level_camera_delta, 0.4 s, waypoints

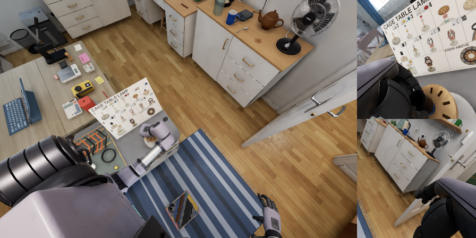R 428 850 -155, 6 97 23, 39 -23 89, 96, tips 15 -12 123, 26 106 124, 5 106 125, -16 106 122, -40 102 103. L -182 827 258, 0 100 -1, 94 0 -35, 30, tips 15 -24 124, 23 -70 125, 5 -68 125, -11 -40 63, -27 -38 56. Base. Head 44 67. Camera 1008, 0 92 39, 100 0 0

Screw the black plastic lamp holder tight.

R500500500t500500500i500500500m500500500r500500500l500500500 L500500500500601500484t501484496i500508499m500507498r500499495l500499497 B500500500
